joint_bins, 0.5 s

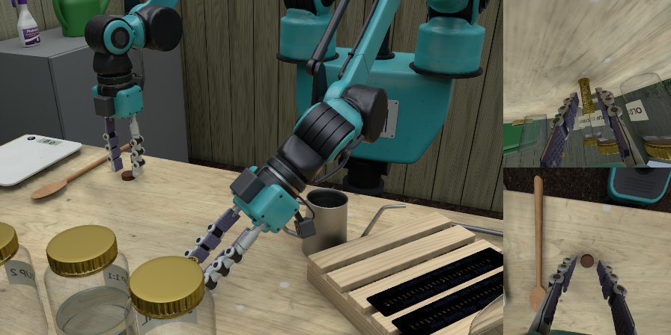R joints 17 52 136 0 90 -14, 613 -358 33, 0 0 -100, 6 100 0, 42. L joints -8 72 128 31 49 -43, 871 -41 41, 59 -47 -65, 63 78 0, 36. Torso joints 241. Camera 1326 257 459, -81 -38 -44, -42 91 -1

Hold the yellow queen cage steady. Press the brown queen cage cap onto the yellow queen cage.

128 130 129 128 128 128 94 128 130 129 128 128 128 79 128
